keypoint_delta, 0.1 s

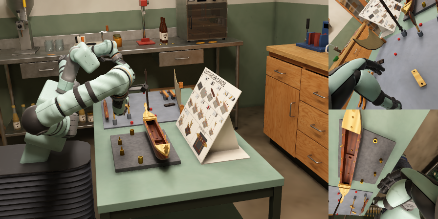R -157 393 1238, 13 20 97, -41 90 -13, 20, tips 13 23 105, 20 55 105, 5 56 105. L -236 484 1959, 1 100 1, -89 0 46, 73, tips 13 3 104, 20 -82 105, 6 -82 105. Base. Camera 626, -1 32 95, 100 5 0

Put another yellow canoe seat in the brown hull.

R500500500502496501499504499t500500500m500500500 L468525533505500503490501496t500499500m500501500 B500500500
